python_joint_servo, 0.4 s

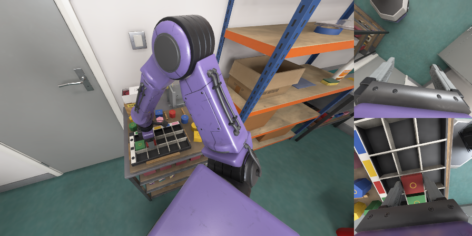R joints 149 2 2 119 4 -34 -44, 435 -243 824, 0 0 -100, -85 53 0, 59. L joints 165 -14 -38 98 49 -94 -12, 429 402 1100, 0 0 -100, 0 100 0, 94. Torso joints 662. Base. Head -50 47. Camera 101 -62 1379, 44 -53 -73, -77 -64 0
right.servo_j([2.594, 0.032, 0.027, 2.082, 0.065, -0.598, -0.774])
right.gripper.move(0.059)
left.servo_j([2.877, -0.239, -0.669, 1.716, 0.847, -1.639, -0.207])
left.gripper.move(0.094)
torso.move(0.662)
base.move(0.000, 0.000, 0.000)
head.move(-0.881, 0.812)

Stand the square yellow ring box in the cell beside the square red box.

right.servo_j([2.615, 0.034, 0.025, 2.089, 0.070, -0.614, -0.769])
right.gripper.move(0.056)
